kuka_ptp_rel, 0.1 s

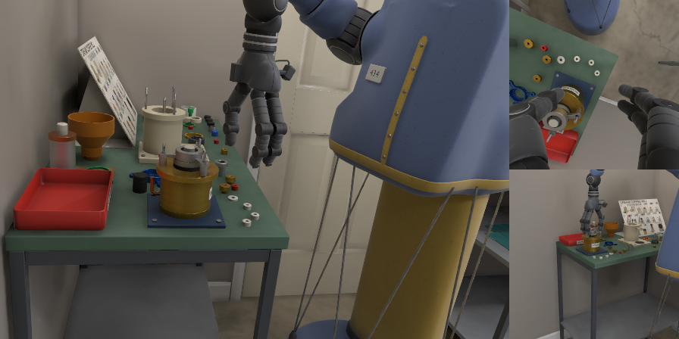R joints 122 14 -109 119 -66 23 104, 586 68 166, -1 0 -100, 0 100 0, 95, tips 0 -64 177, 15 52 178, -15 54 178. Torso joints 626. Camera 1015 742 400, -53 -78 -33, -85 52 13

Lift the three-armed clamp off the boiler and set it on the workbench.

PTP_REL {A1 0.60, A2 0.80, A3 -0.33, A4 -0.49, A5 -0.47, A6 0.59, A7 -2.59}
GRIP(76.0)
SET_thumb({thumb_x 0.0, thumb_y 2.8, thumb_z 0.0})
SET_index({index_x 0.0, index_y -3.7, index_z 0.0})
SET_middle({middle_x 0.0, middle_y -3.4, middle_z 0.0})
